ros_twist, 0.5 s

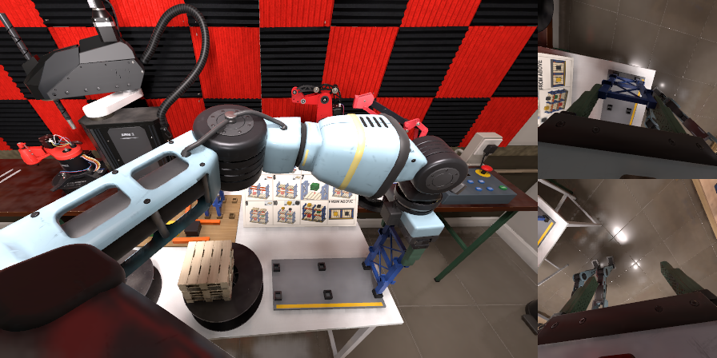R 338 -409 313, 0 -1 -100, 0 -100 1, 110. L 545 -89 199, 7 -12 -99, -88 -47 -1, 87. Base. Head 27 40. Camera 175 38 603, 68 35 -64, 45 -89 0

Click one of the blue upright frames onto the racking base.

right_twist: {linear: {x: 0.000, y: 0.000, z: 0.000}, angular: {x: 0.00, y: 0.00, z: 0.00}}
right_gripper: {position: 0.110}
left_twist: {linear: {x: -0.001, y: -0.001, z: -0.025}, angular: {x: 0.00, y: 0.00, z: 0.00}}
left_gripper: {position: 0.077}
cmd_vel: {linear: {x: 0.000, y: 0.000}, angular: {z: 0.000}}
head: {pan: 0.00, tilt: 0.00}
